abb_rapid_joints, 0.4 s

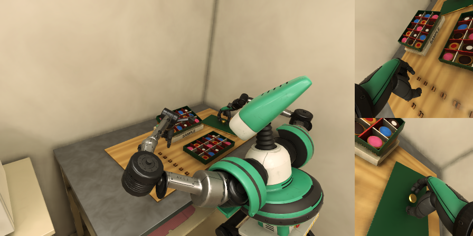R joints 130 82 -104 104 78 -62 28, 592 -404 47, 0 0 -100, 100 -5 0, 46, tips 15 16 124, 24 77 125, 6 78 125, -10 40 66, -21 39 59. L joints -29 120 66 120 94 -59 33, 530 139 118, 0 0 -100, -87 48 0, 28, tips 15 -17 124, 15 -77 125, 7 -43 74, -10 -41 66, -22 -39 60. Torso joints 98. Base. Camera -135 685 689, 66 -60 -45, -65 -76 6
T_ROB_R: MoveAbsJ [130.3,82.0,-104.4,103.8,77.6,-61.7,27.7], vmax, fine, tool0;
T_ROB_R: g_MoveTo 46.1;
T_ROB_R: Set_thumb [14.9,16.2,124.3];
T_ROB_R: Set_index [23.7,77.1,125.2];
T_ROB_R: Set_middle [6.2,77.6,125.1];
T_ROB_R: Set_ring [-9.6,40.4,65.8];
T_ROB_R: Set_little [-21.4,39.1,59.4];
T_ROB_L: MoveAbsJ [-29.2,120.1,65.9,120.3,94.2,-58.5,32.6], vmax, fine, tool0;
T_ROB_L: g_MoveTo 28.1;
T_ROB_L: Set_thumb [14.7,-16.9,124.0];
T_ROB_L: Set_index [15.0,-76.7,125.2];
T_ROB_L: Set_middle [6.5,-43.2,74.1];
T_ROB_L: Set_ring [-10.2,-40.7,66.2];
T_ROB_L: Set_little [-21.7,-38.7,59.7];
Set_torso [98.4];
Set_base [0.0,0.0,0.0];

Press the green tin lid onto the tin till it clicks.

T_ROB_R: MoveAbsJ [129.3,82.3,-104.8,104.0,77.0,-60.5,28.0], vmax, fine, tool0;
T_ROB_R: g_MoveTo 46.3;
T_ROB_R: Set_thumb [15.1,16.8,124.4];
T_ROB_R: Set_index [23.6,77.2,125.2];
T_ROB_R: Set_middle [6.2,77.7,125.1];
T_ROB_R: Set_ring [-9.7,39.7,65.7];
T_ROB_R: Set_little [-21.3,39.1,58.8];
T_ROB_L: g_MoveTo 28.6;
T_ROB_L: Set_thumb [14.8,-17.1,124.0];
T_ROB_L: Set_index [15.0,-76.8,125.2];
T_ROB_L: Set_middle [6.5,-43.8,73.5];
T_ROB_L: Set_ring [-10.3,-40.6,65.7];
T_ROB_L: Set_little [-21.1,-38.8,59.2];
